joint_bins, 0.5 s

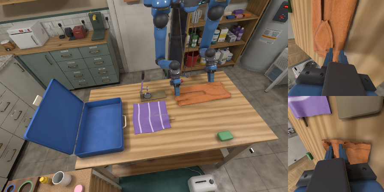R joints -9 -6 128 -5 -87 97, 496 -171 36, 59 1 -81, -81 0 -59, 20. L joints -20 -17 140 -12 -89 -73, 415 139 43, 59 0 -81, -81 0 -59, 22. Torso joints 636. Base. Camera 1157 -458 837, -66 2 -75, 13 99 -8

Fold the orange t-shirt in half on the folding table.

128 127 126 128 131 128 54 128 127 126 128 131 129 60 142 128 128 128
